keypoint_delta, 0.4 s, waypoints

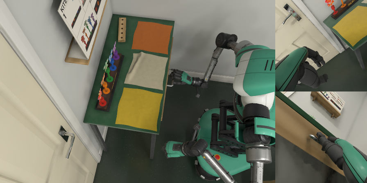R 199 1652 908, -89 42 15, -41 -91 8, 0, tips 64 96 80, 23 81 105, 5 84 111, -13 79 107, -33 107 100. L 143 1361 343, 0 100 -1, 97 0 -23, 26, tips 15 -26 124, 24 -67 126, 7 -67 125, -10 -41 66, -21 -39 60. Base. Camera 2293, -2 89 45, 100 2 0

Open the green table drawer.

R510500498501499502501499502i500499499m500500500r500499499l500501499 L501499499495501502504501501t500500500i501500500m500500500r500500499l500500500 B500500500
